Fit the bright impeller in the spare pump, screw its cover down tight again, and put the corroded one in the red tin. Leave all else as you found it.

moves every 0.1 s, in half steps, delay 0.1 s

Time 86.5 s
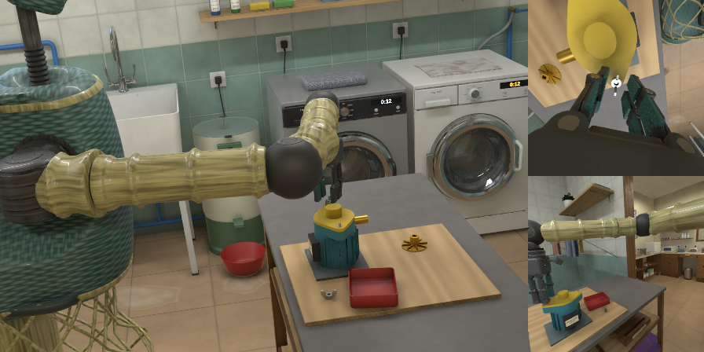C521 R528684701500600500420500560032e505621584

R498494499500600500500e500496500
R500498500500602500500
R499498502500600500500
R499500502499602502500
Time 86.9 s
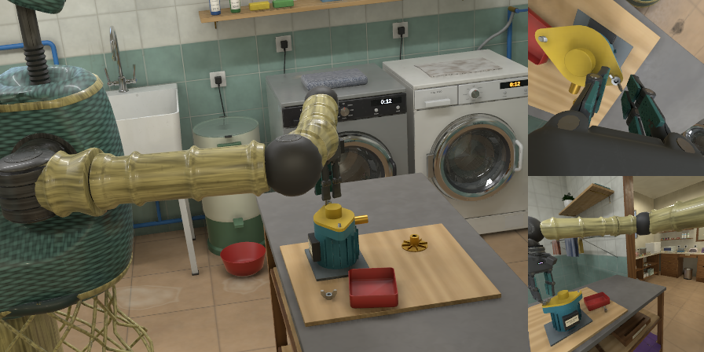C521 R528683701500600500483500598032e505619584

R500500500499602502500
R500500500500602500500e500500500
R500498500500600500500
R500500500500600500500
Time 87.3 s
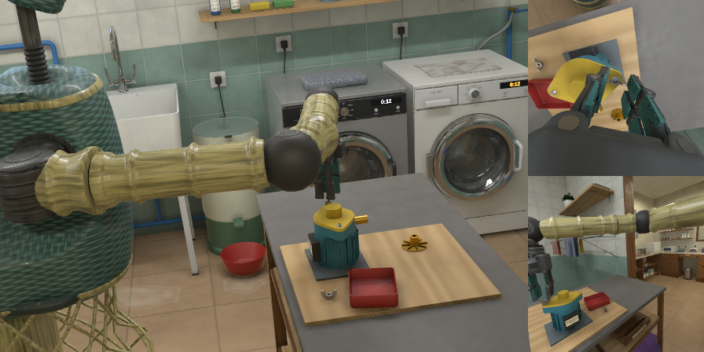C521 R528683702500600500555500584032e505618584

R500498500500602500500
R498500499500602500500e499496497
R500500500500602500500
R500500500500602500500
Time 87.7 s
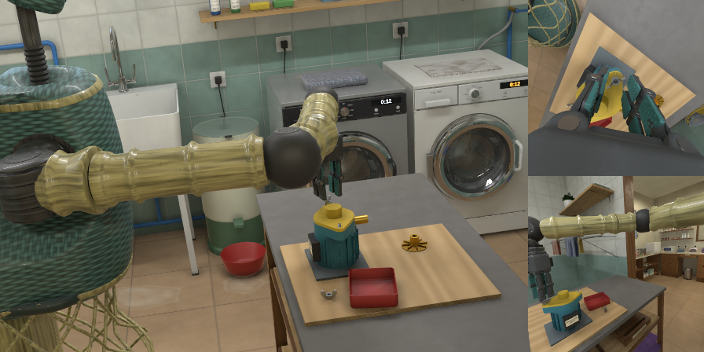C521 R528683701500600500597500523032e505617584

R499496502500602500500e501492504
R497500501500602500500
R500500500500602500500
R501500498500600500500
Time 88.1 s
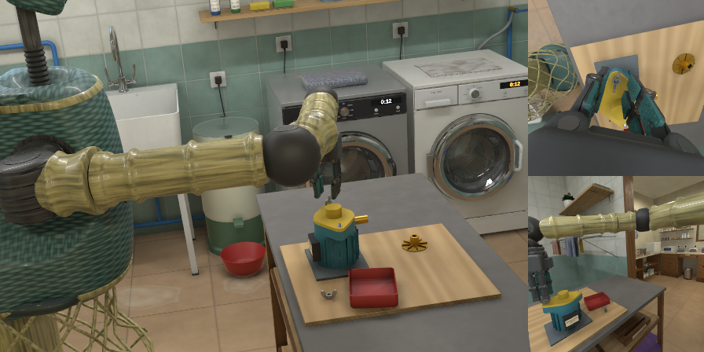C521 R527683702500600500586500449032e505615584

R500500500500600500500e500498500
R499500502500600500500
R500500500500602500500
R500500500500602500500
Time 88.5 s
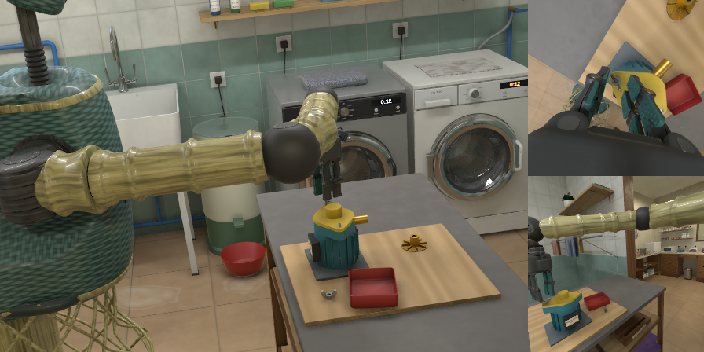C521 R528683701500600500528500404032e505613585

R498500499500602500500
R500498500500602500500e499494502
R500498500500602500500
R500500500500602500500
